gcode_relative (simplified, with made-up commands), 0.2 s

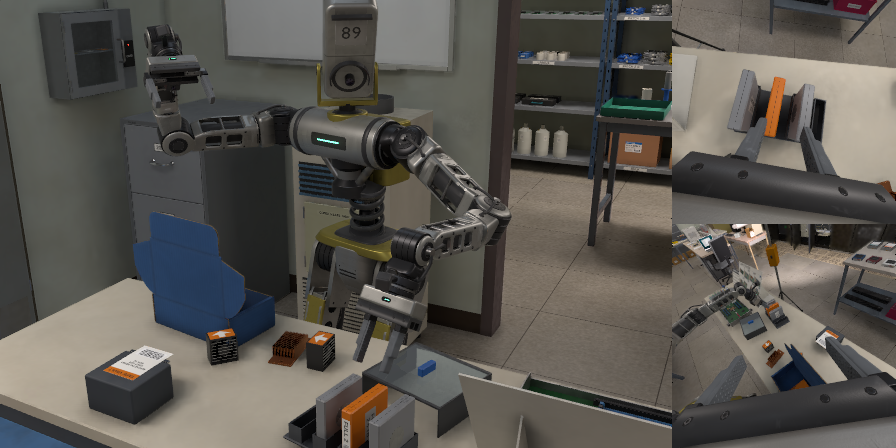R 460 -97 530, 28 78 -56, 94 -33 1, 110. L 547 519 153, 52 1 -85, 6 -100 2, 47. Base. Camera 1406 1251 791, -69 -65 -32, -68 73 -1

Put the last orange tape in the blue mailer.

T2 G91 G1 X7.4 Y13.8 Z-6.6 A0.6 B0.0 C0.4 S47.0
